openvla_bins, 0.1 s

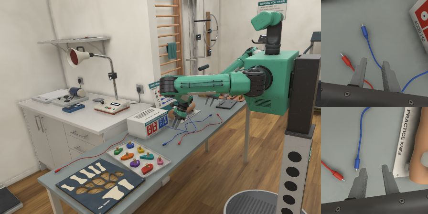R 395 -24 1861, -25 85 47, -90 -38 20, 28. L 93 134 1526, -37 91 18, -34 -31 89, 28. Base. Camera 747, -8 -94 -34

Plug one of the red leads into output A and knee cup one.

135 130 128 138 124 119 65 131 131 123 126 120 124 66 128 128 128
